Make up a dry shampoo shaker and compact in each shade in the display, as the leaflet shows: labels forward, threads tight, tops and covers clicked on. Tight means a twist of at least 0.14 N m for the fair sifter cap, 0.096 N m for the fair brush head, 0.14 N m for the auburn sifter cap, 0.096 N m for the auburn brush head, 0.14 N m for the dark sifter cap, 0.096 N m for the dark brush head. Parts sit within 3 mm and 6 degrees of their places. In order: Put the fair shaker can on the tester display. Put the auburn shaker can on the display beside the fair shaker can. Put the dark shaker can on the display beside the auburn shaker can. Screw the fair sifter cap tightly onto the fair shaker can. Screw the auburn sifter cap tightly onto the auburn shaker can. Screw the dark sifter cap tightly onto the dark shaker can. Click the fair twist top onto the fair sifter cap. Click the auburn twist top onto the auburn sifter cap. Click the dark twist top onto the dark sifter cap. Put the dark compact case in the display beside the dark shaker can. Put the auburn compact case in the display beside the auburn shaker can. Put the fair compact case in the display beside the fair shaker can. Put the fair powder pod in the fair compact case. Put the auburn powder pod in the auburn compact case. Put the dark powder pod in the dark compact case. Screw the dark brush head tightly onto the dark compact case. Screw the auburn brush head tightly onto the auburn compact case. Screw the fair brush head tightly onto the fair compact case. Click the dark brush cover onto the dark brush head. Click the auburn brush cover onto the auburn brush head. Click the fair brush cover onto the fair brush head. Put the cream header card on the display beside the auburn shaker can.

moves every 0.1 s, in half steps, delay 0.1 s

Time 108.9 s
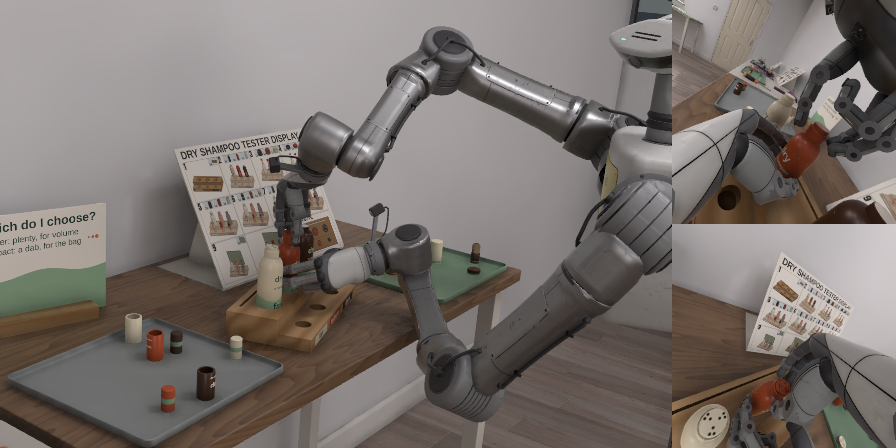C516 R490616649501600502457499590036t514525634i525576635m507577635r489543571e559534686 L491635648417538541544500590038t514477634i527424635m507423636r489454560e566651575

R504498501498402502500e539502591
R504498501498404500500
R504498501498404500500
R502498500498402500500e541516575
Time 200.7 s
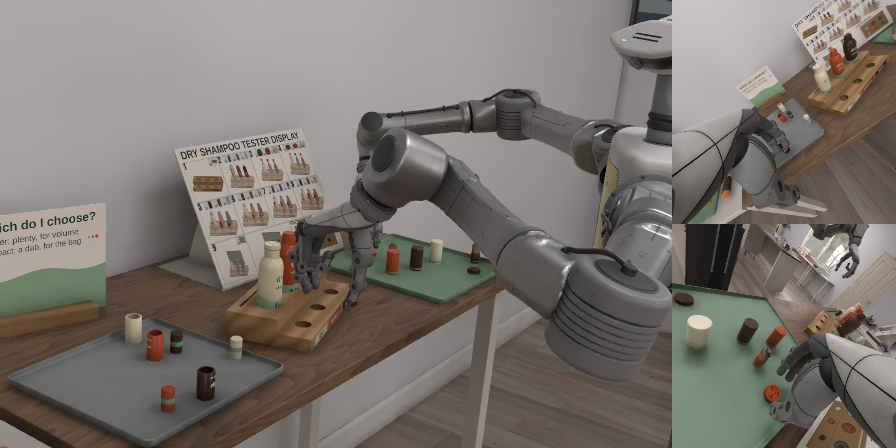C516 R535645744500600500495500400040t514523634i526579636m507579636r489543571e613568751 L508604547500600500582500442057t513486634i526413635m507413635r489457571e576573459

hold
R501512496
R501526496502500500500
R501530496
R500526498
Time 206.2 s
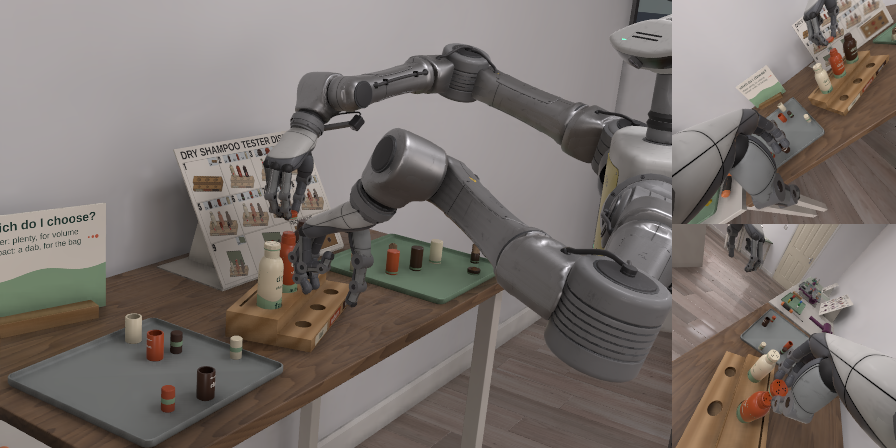C516 R489604648500600500445500416022t515531634i526569635m506568635r489546560e573543719 L508604547500600500582500442057t513486634i526413635m507413635r489457571e576573459

R503498503t499516495
Rt499516495
R503498503t499516495
Rt499516495
Rt499516495
Rt499516496
R503506503t500524492i498487495m500489495
R505518505500500502500t501529490i497484495m500487494
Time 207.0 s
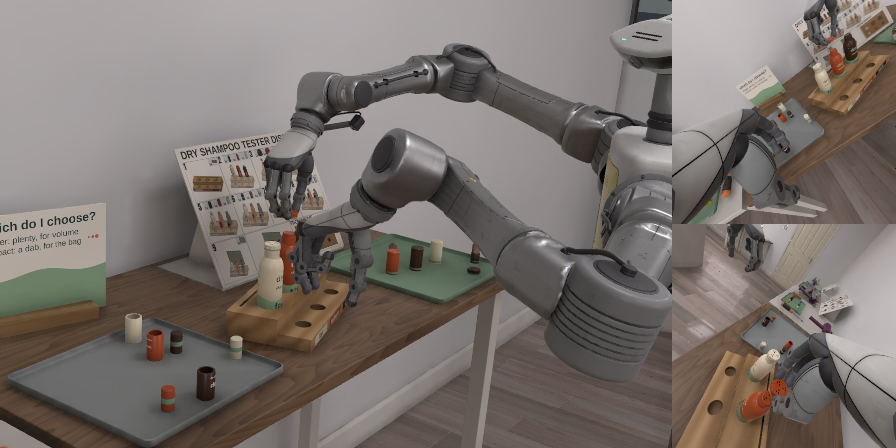C516 R489604649500600500445500416021t515531634i526569635m506568635r489546560e574544720 L508604547500600500582500442057t513486634i526413635m507413635r489457571e576573459

R505526507497500503500t501530489m500486494
R505530507t501530489
R505528505t501530489
R503522503t501530489i497484494
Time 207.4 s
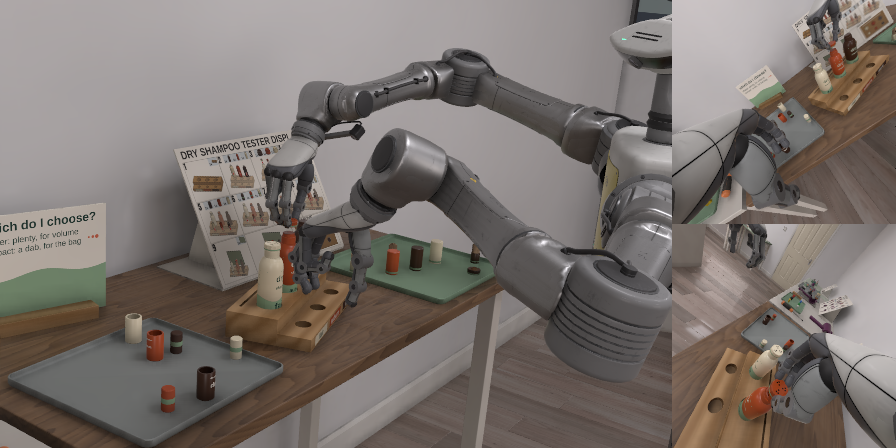C516 R489609650499600499445498416021t515531634i526569635m507567635r489546560e574546721 L508604547500600500582500442057t513486634i526413635m507413635r489457571e576573459

R504516501t501530489
R504510501t501530489e498502498
R503512503t501530489m499487495
R502518502t501531489
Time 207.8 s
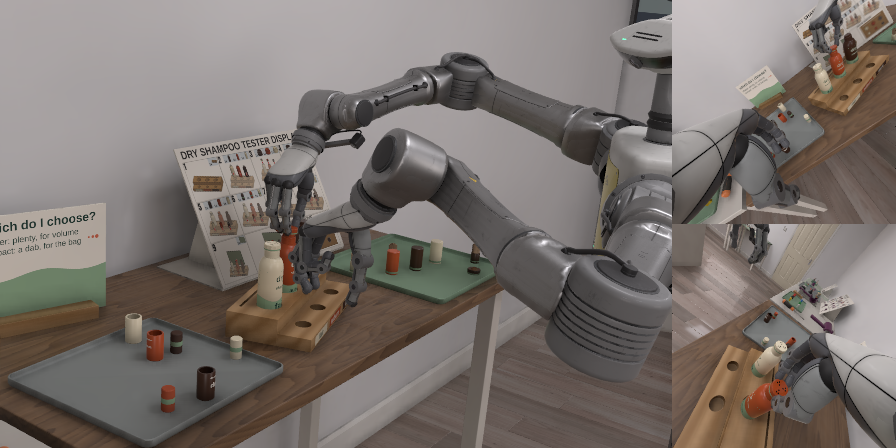C516 R489612650498600499445498416021t515531634i526568635m507567635r489546560e574548722 L508604547500600500582500442057t513486634i526413635m507413635r489457571e576573459

R502520502t501531489
Rt501531488i498485495m499488495
R503502503t500530489
R504494501t500530489
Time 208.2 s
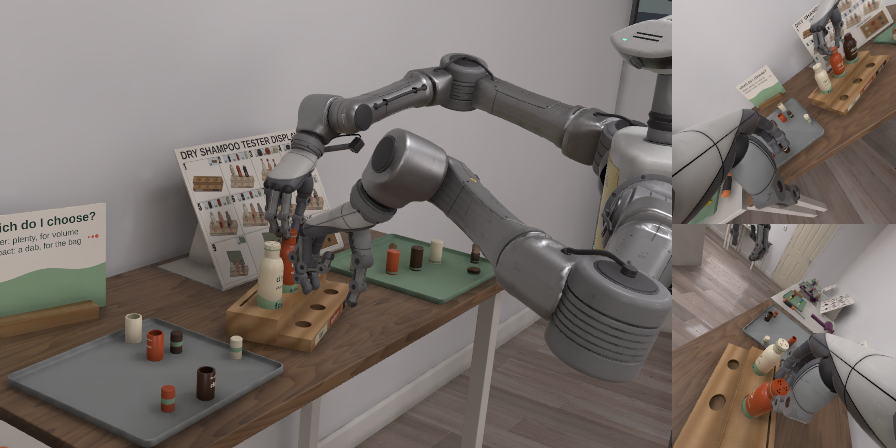C516 R489614650499600499445498416020t515531634i526568635m506567635r489546560e573549721 L508604547500600500582500442057t513486634i526413635m507413635r489457571e576573459

R504488501t500530489
R504484501t500530489
R503484503t500530489
Rt500530489
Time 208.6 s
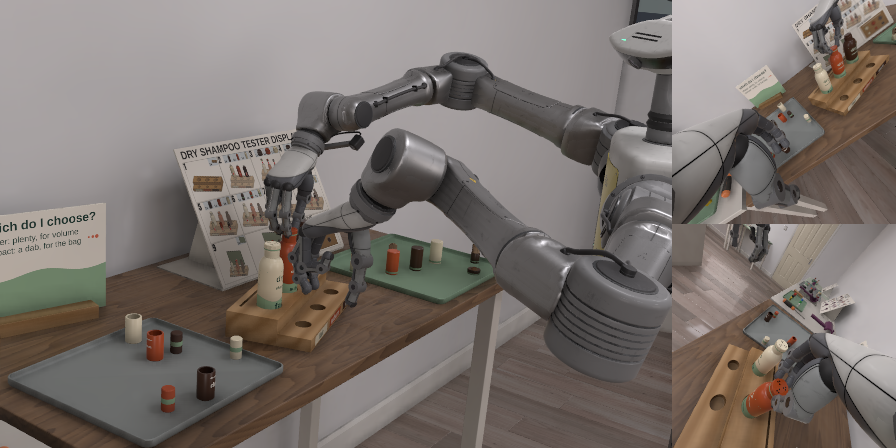C516 R489613650499600499445498416020t515531634i527569635m506567635r489546560e574548721 L508604547500600500582500442057t513486634i526413635m507413635r489457571e576573459

Rt500530489
Rt500530489
R502498500t500530489
Rt500530489
R504498501500498500500t500530489
R504504501500488500500t500530489
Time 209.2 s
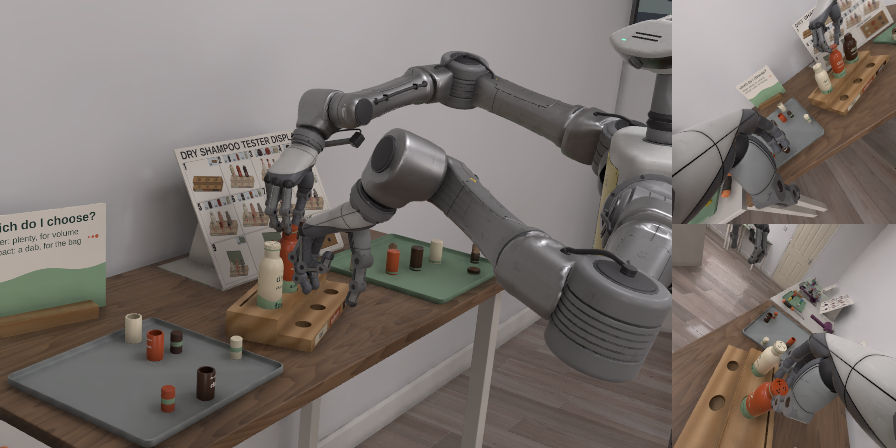C516 R489612650499600499445498416020t515531634i527569635m506567635r489546560e574547721 L508604547500600500582500442057t513486634i526413635m507413635r489457571e576573459

R502510500500478502500t500530489i496484494
R502508500500482500500t500530489
Rt499530489
Rt499530489i498483494
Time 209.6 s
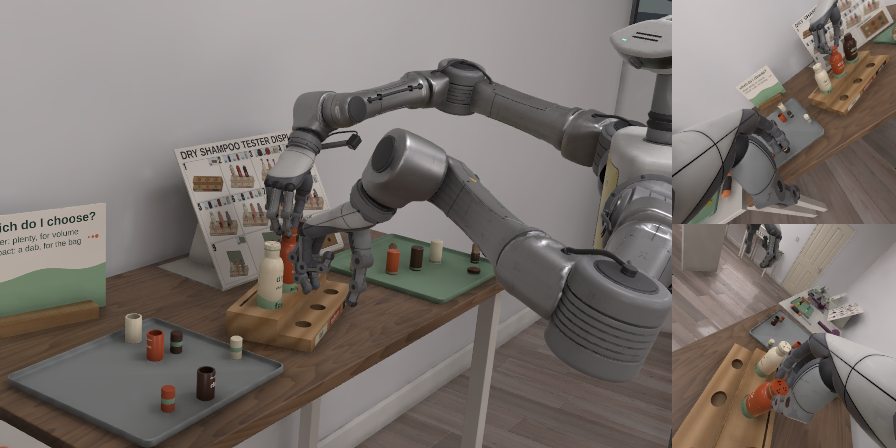C516 R489613650499600499455498411020t515531634i526569635m506567635r489546560e572551721 L508604547500600500582500442057t513486634i526413635m507413635r489457571e576573459

Rt499530489
Rt499530489
Rt499530489
Rt499523492i497487496m500491496
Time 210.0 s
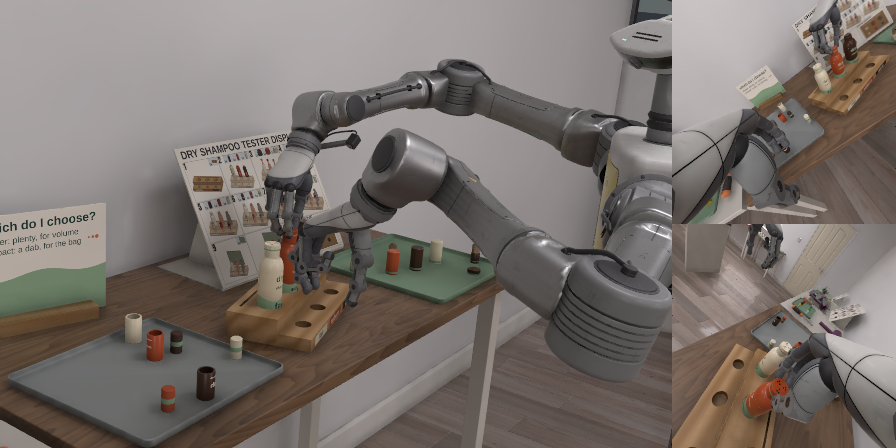C516 R489613650499600499455498411020t515531634i527569635m506567635r489546560e572551721 L508604547500600500582500442057t513486634i526413635m507413635r489457571e576573459

Rt499508498i499496499m500497499
Rt500499500i500501500m500501500
R503498503
Ri500501500m500501500
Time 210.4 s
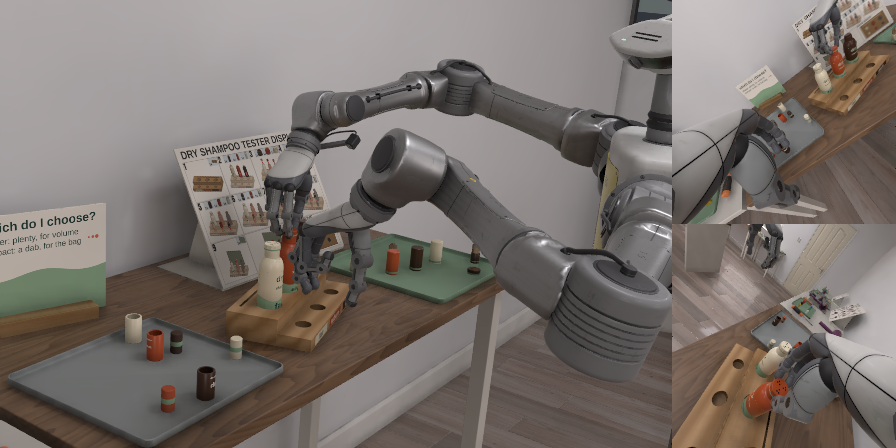C516 R489613650499600499455498411023t515530634i527570635m506568635r489546560e572551721 L508604547500600500582500442057t513486634i526413635m507413635r489457571e576573459

Rt500500499
Rt500498500i500503500m500503500
Rt499494500i499507500m500508500r500499503
R502494500t499493500i499508500m501509500r500498506
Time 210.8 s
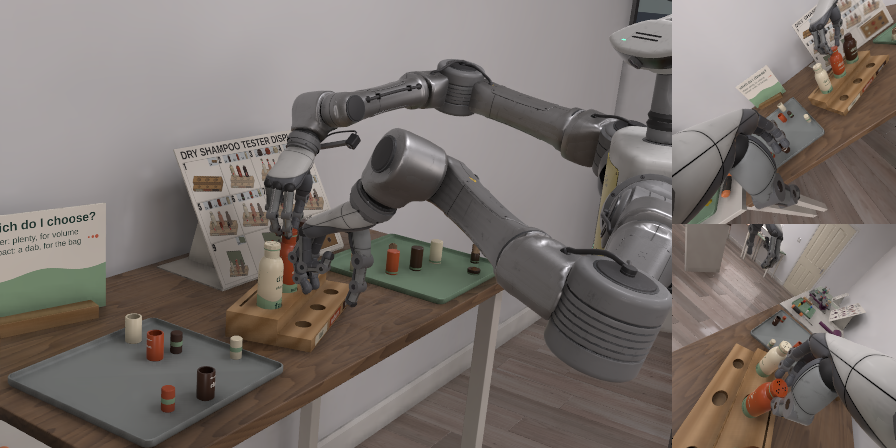C516 R489613650499600499455498411027t515528634i527572635m506571635r489546560e572551721 L508604547500600500582500442057t513486634i526413635m507413635r489457571e576573459

R504478501t499495500i499505500r500497507
R504460501t500498500r500498507e501480494
R504452501e503476495
R504454501r500500503e499482494
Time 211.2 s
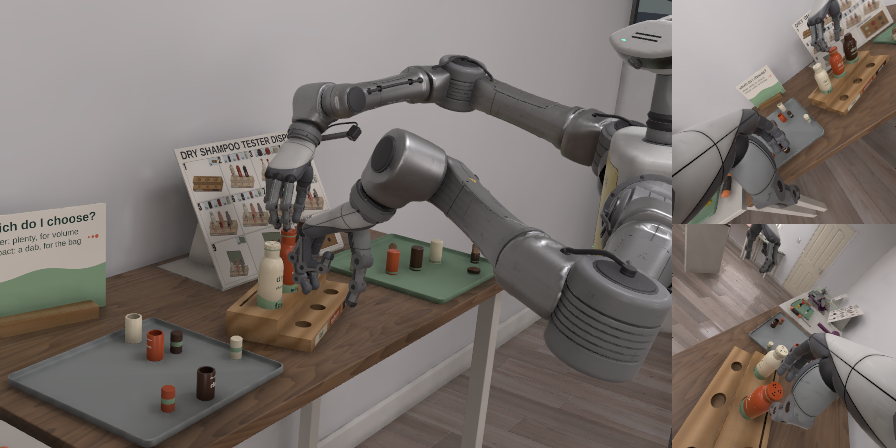C516 R489608650499600499455498411040t514522634i526579636m507579635r489543569e573549721 L508604547500600500582500442057t513486634i526413635m507413635r489457571e576573459

R502470500e501490496
hold
Rr500500501
hold
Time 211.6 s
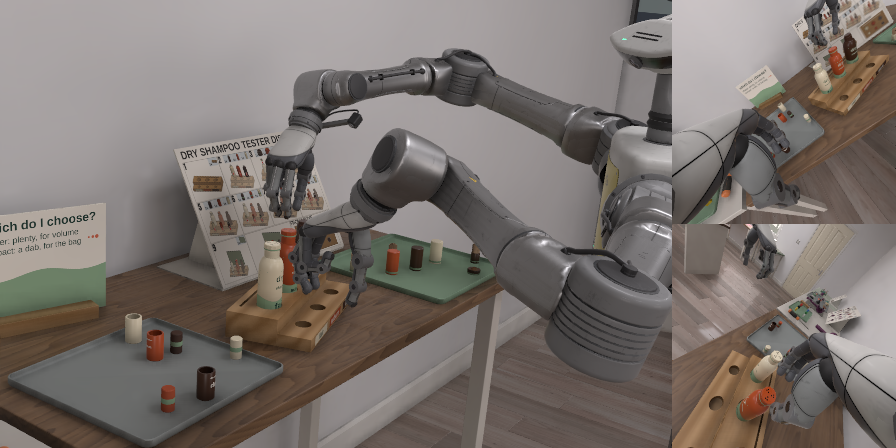C516 R489603650499600499455498411040t514522634i526579636m507579635r489543571e573546720 L508604547500600500582500442057t513486634i526413635m507413635r489457571e576573459

R504498501
B501505497
B502514493
B504524487
B506534482
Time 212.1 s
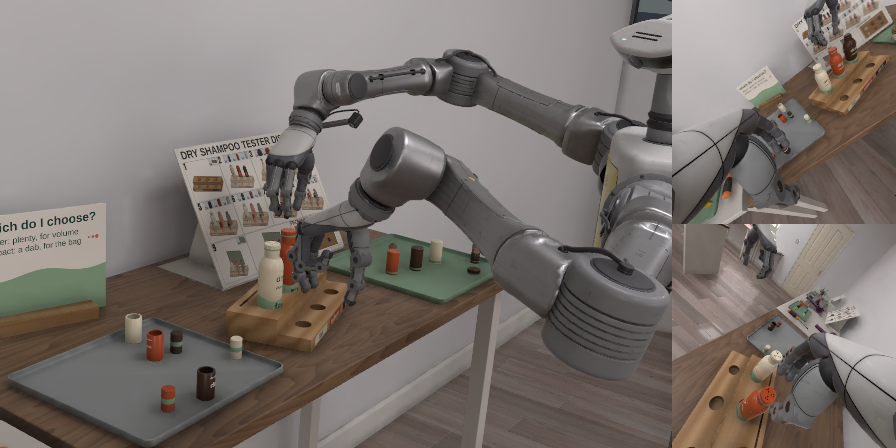C516 R489603650499600498454498411040t514522634i526579636m507579635r489543571e573546719 L507603547499600500581500442057t513486634i526413635m507413635r489457571e574573457

B508543477
B510550472
B511556469
B512561467
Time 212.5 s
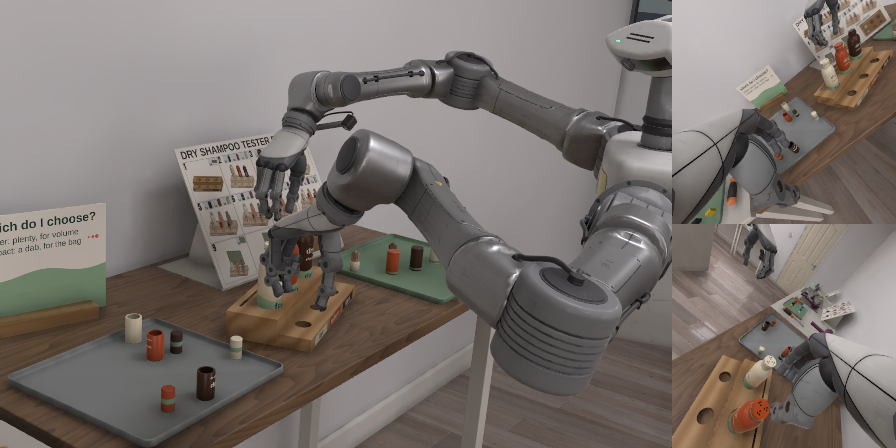C516 R485603644499600499449498414040t514522634i526579636m507579635r489543571e573546708 L496603540500600500577500437057t513486634i526413635m507413635r489457571e558573447

B513565465
B514567463
B514566463
B513565464
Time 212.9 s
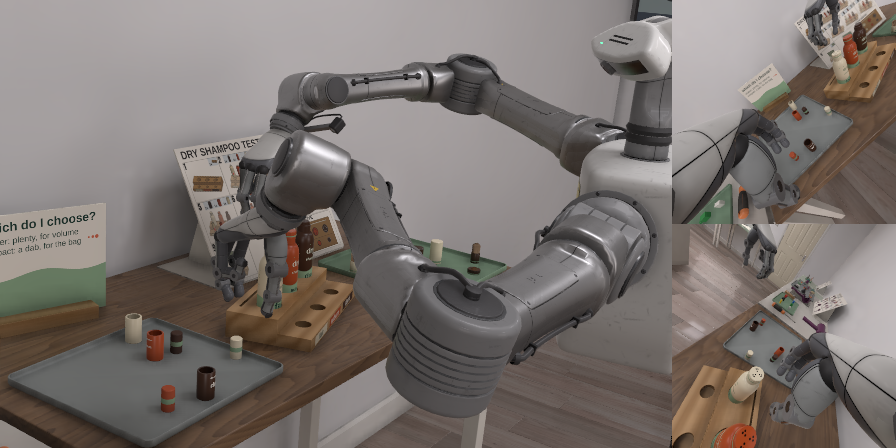C516 R478603637499600499440498420040t514522634i526579636m507579635r489543571e572546692 L478604532500600500570500429057t513486634i526413635m507413635r489457571e530573434

B512562466
B511557469
B510551472
B508544476
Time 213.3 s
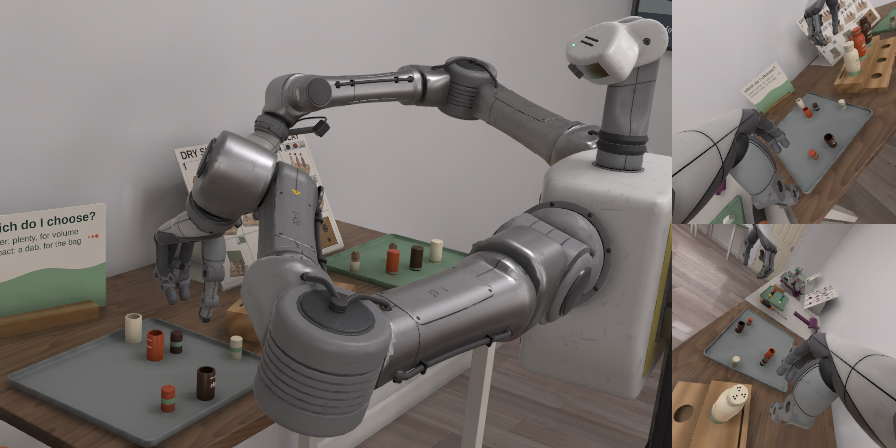C516 R470603630499600499433499426040t514522634i526579636m507579635r489543571e570546676 L460604526500600500563500422057t513486634i526413635m507413635r489457571e502573423

B507535481
B505525486
B503515492
hold
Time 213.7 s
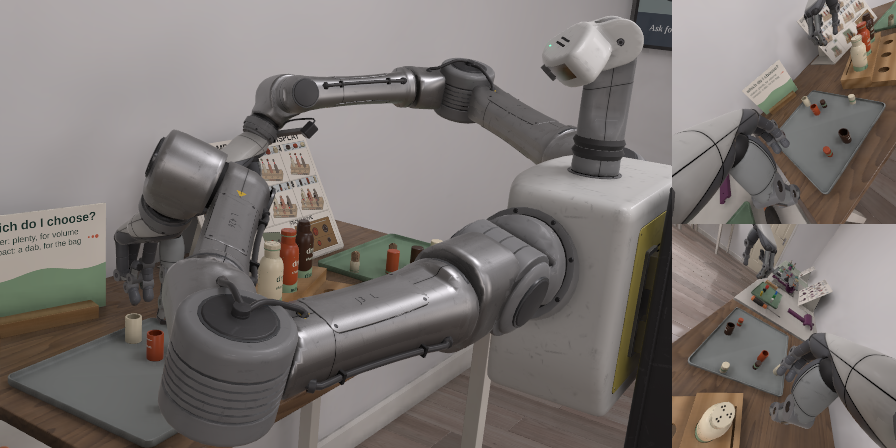C516 R465603627499600499428499430040t514522634i526579636m507579635r489543571e568546667 L449604523500600500558500419057t513486634i526413635m507413635r489457571e485573419

hold
hold
hold
hold
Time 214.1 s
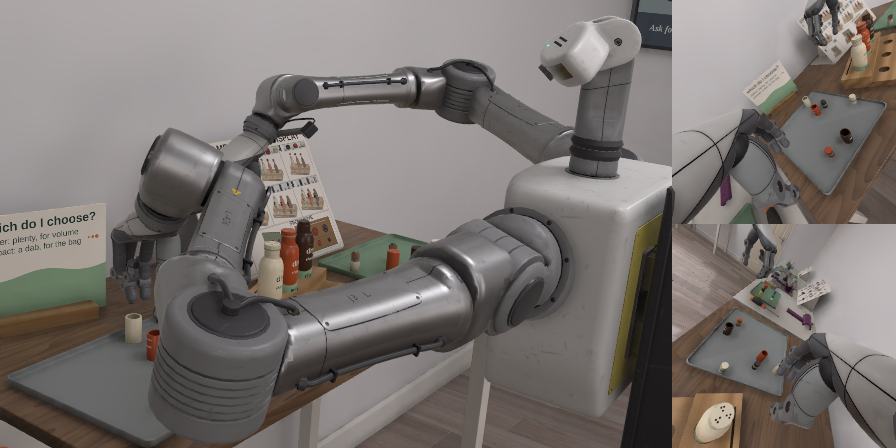C516 R465603627499600499428498431040t514522634i526579636m507579635r489543571e567546666 L449603524500600500558500419057t513486634i526413635m507413635r489457571e483573418

R508480502 L496498481500496500500
R522464511 L492498461500490500500
R556472527 L488496436500484500500e541504462
R585496541 L483496418500480500500e543532464
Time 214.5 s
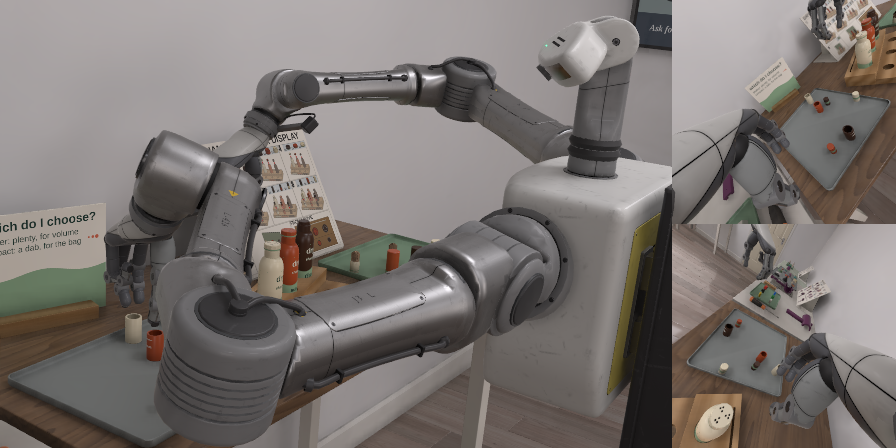C516 R466600628499600499428498431040t514522634i526579636m507579635r489543571e569544666 L447604520500600500561500420057t513486634i526413635m507413635r489457571e487572415

R597516550 L479498409500476500500
R599526553e589508534 L477500409498474502500
R597530552e592504529 L475500410496474501500
R597530550500502498500 L476498413496476499500
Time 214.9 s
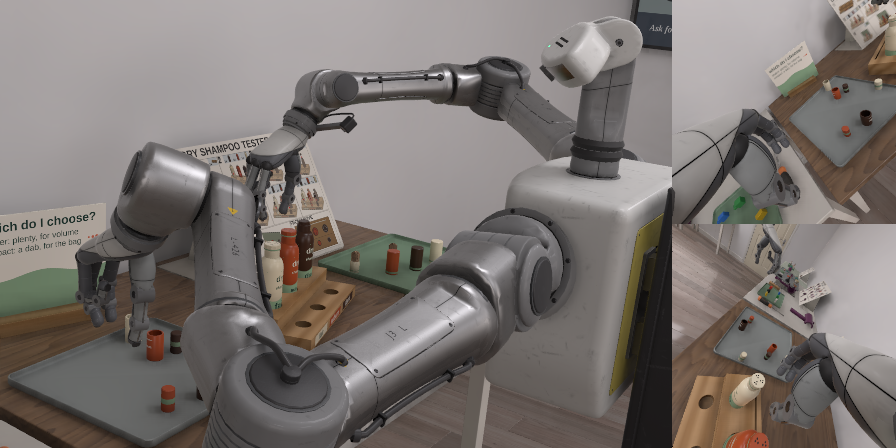C516 R484602637498600499428498431040t514522634i526579636m507579635r489543571e587544674 L443604502500600502573501431057t513486634i526413635m507413635r489457571e497582407

R599530551 L484498433498482500500
R599530551 L491498459498490500500
R599530553 L496498481
R599532553e589506503 L498498489498498502500
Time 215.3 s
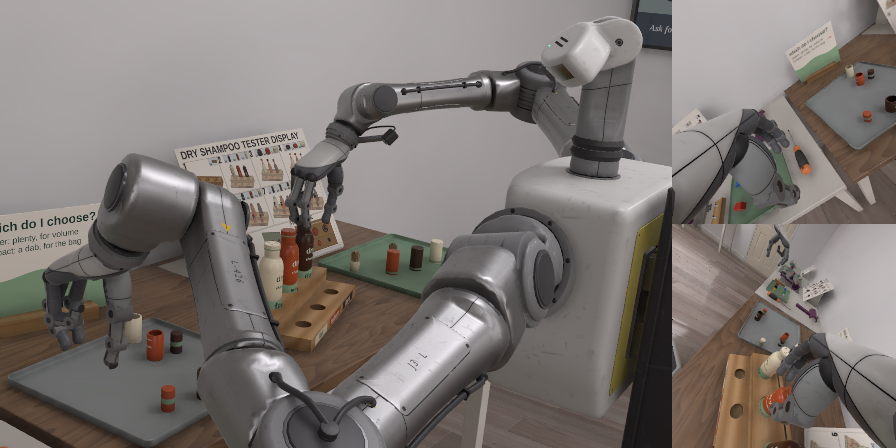C516 R504608648498600500427498431040t514522634i526579636m507579635r489543571e607546679 L439604488500600501581501441057t513486634i526413635m507413635r489457571e504589404

R599532553 L501498494498498502500
R597530550
R595530552 L502498498
R595530554
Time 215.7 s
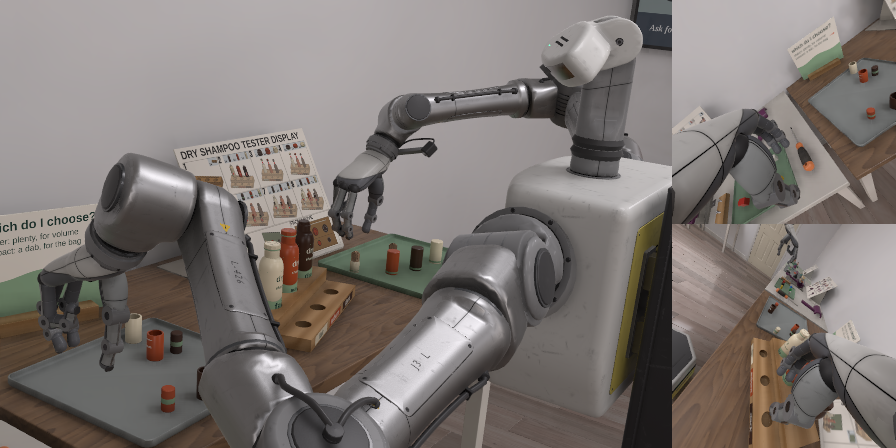C516 R524614658498600500427498431040t514522634i526579636m507579635r489543571e626547679 L438604486500600500582500442057t513486634i526413635m507413635r489457571e504589404

R591530559501502496500
R588530565
R583532570e546498486
R578532573e536498487
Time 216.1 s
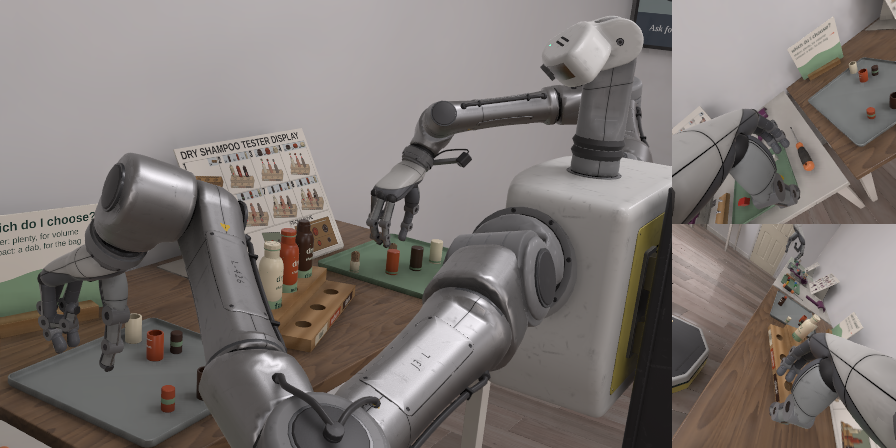C516 R542621671499600500427499432040t514522634i526579636m507579635r489543571e642548676 L438604486500600500582500442057t513486634i526413635m507413635r489457571e504589404

R575532576e526504492
R573532578e520506494
R573532578
R573532578500502498500
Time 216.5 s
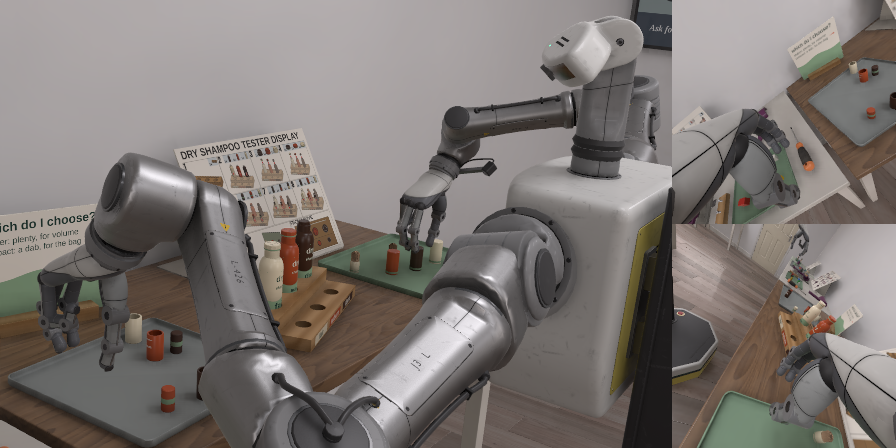C516 R556627685499600500427499432040t514522634i526579636m507579635r489543571e649549673 L438604486500600500582500442057t513486634i526413635m507413635r489457571e504589404

R573532578
R571532577
R573532578
R573532578
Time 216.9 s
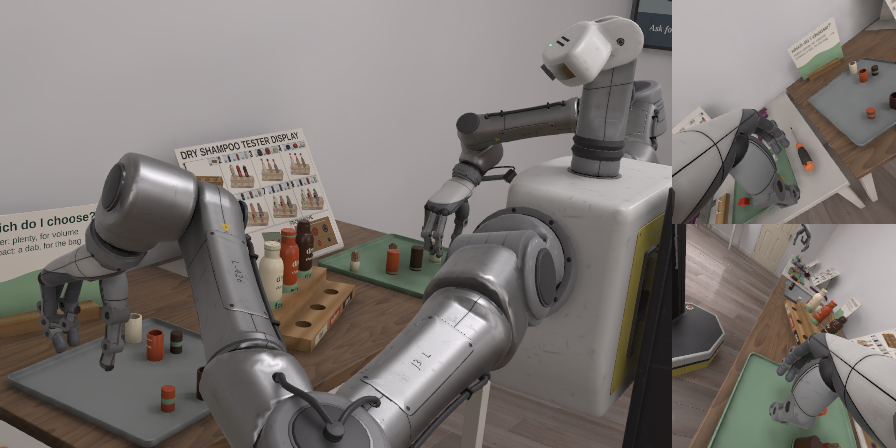C516 R573635703499600499426499433040t514522634i526579636m507579635r489543571e651551673 L438604486500600500582500442057t513486634i526413635m507413635r489457571e504589404

R571530577
R566530572e477524511
R551524554e475518511
R533514536
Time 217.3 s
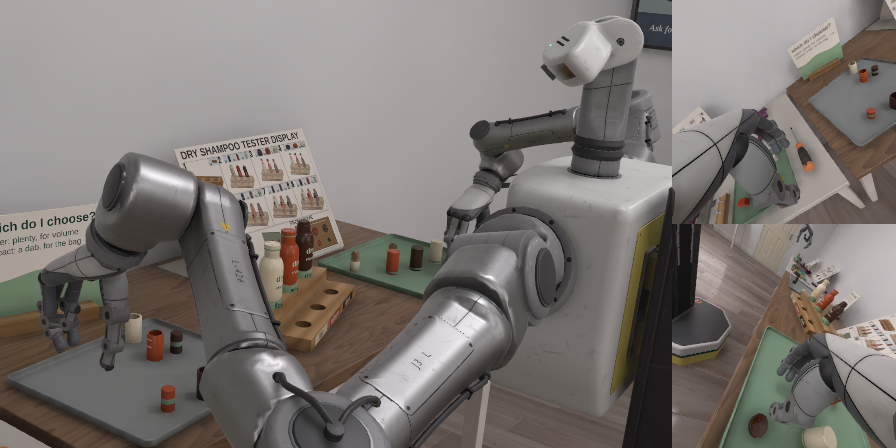C516 R587642719499600499426499433040t514522634i526579636m507579635r489543571e648556675 L438604486500600500582500442057t513486634i526413635m507413635r489457571e504589404

R518506518
R510502508502502498500
R505500503
R504498501
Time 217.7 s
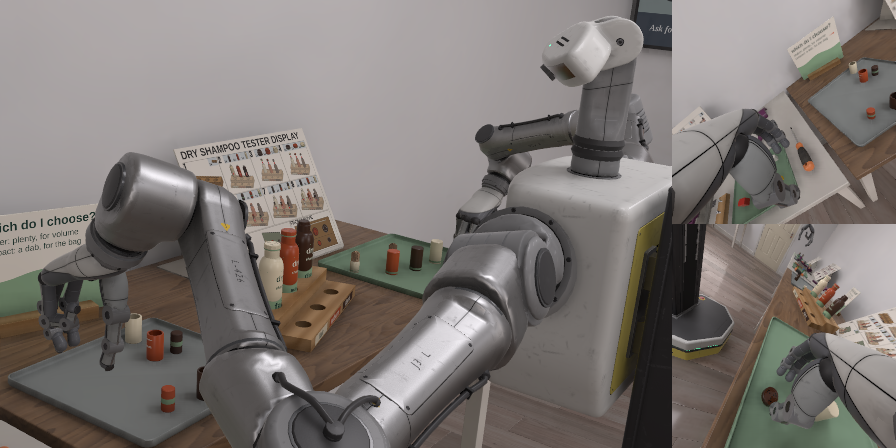C516 R592644725500600500426499433040t514522634i526579636m507579635r489543571e646558676 L438604486500600500582500442057t513486634i526413635m507413635r489457571e504589404

hold
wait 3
R498498498
hold
hold
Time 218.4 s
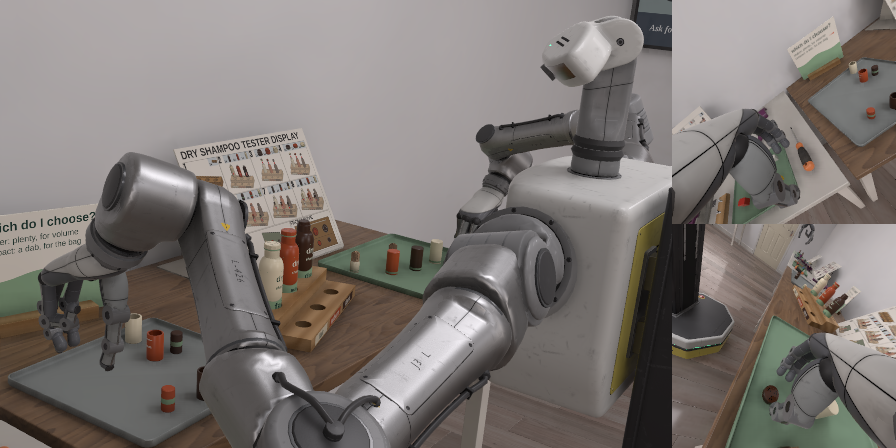C516 R593644725500600500426500433040t514522634i526579636m507579635r489543571e646558676 L438604486500600500582500442057t513486634i526413635m507413635r489457571e504589404

hold
R503512497
R503526497
R500532498
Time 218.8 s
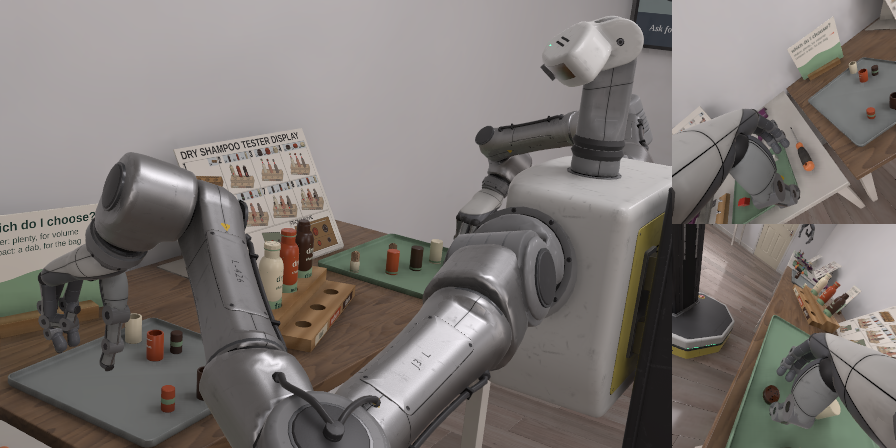C516 R593646725500600500426500433040t514522634i526579636m507579635r489543571e645559676 L438604486500600500582500442057t513486634i526413635m507413635r489457571e504589404

R500528498
R500518498
hold
hold
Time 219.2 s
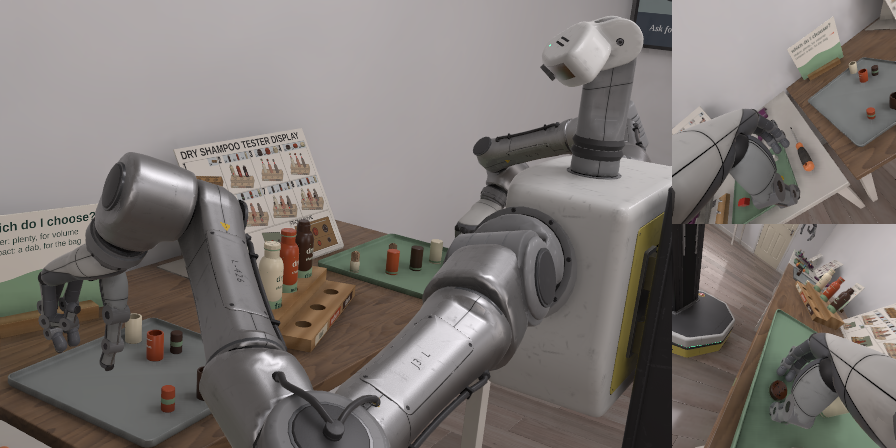C516 R592651725500600500426500433040t514522634i526579636m507579635r489543571e644562677 L438604486500600500582500442057t513486634i526413635m507413635r489457571e504589404

hold
R502498498500498500500t500503500i500496500m500496500
R502500498t501506500i500492500m500493500
R502502498500500500500t501509500i500490500m500490500
Rt502510501i500494500m500495500
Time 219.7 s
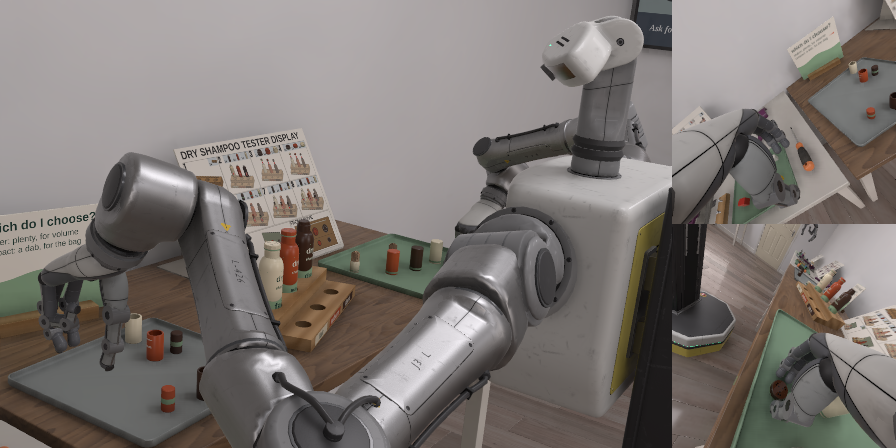C516 R592651725500600500426500433031t515526634i526573636m507574635r489543571e644562677 L438604486500600500582500442057t513486634i526413635m507413635r489457571e504589404

Rt501505501i500494500m500495500
Rt500501499i499497499m500498499
Rt500507497i499494498m500494498r500501498
Rt501515495i498492497m500492496r500500497
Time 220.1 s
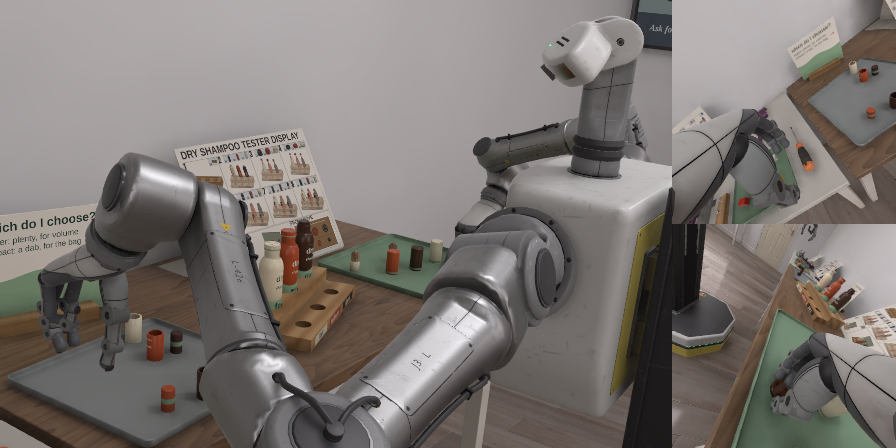C516 R593651725500600500426500433024t515529635i526569636m507569636r489543571e644562677 L438604486500600500582500442057t513486634i526413635m507413635r489457571e504589404

Rt501517495r500500497
R500494498t501518495i499491498m500493497r500500497
R497478495t501517495r500500497
R488458491t501517496r500500497
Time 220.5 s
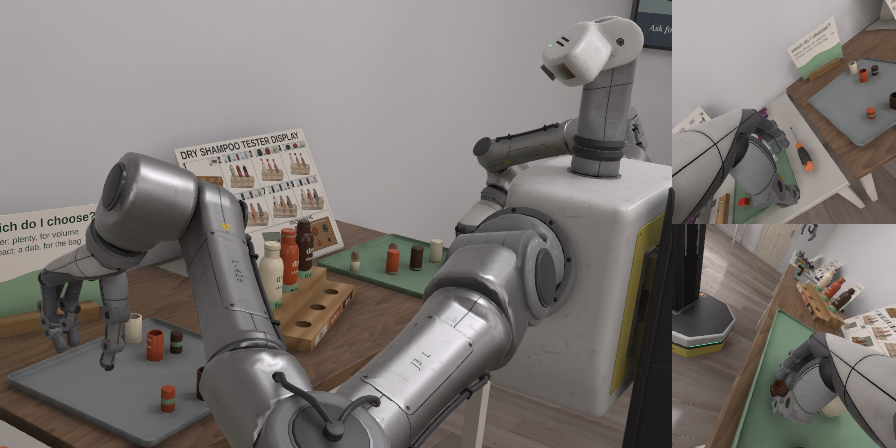C516 R593651725500600500426500433022t515530634i526568636m507568635r489544567e644562677 L438604486500600500582500442057t513486634i526413635m507413635r489457571e504589404

R462446477t501517496r500501497
R437442461t501517495m499493498r500501497
R421448452t501517495i498491497r500501497
R413456450t501517495r500501497e487482501
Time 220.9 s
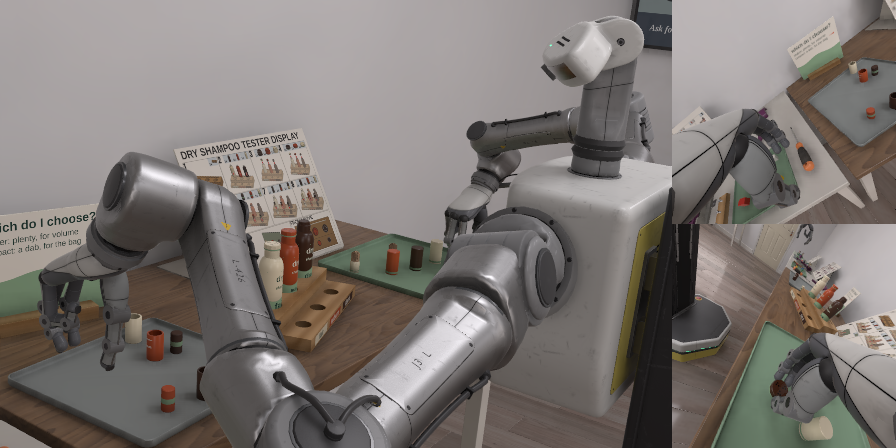C516 R583640720500600500426500433022t515531634i527568636m507568635r489545564e646557676 L438604486500600500582500442057t513486634i526413635m507413635r489457571e504589404

R411460449t501516495e479482503
R413462450t501516495r500501498
R413462448t501516495r500501499
R413462448t501516495
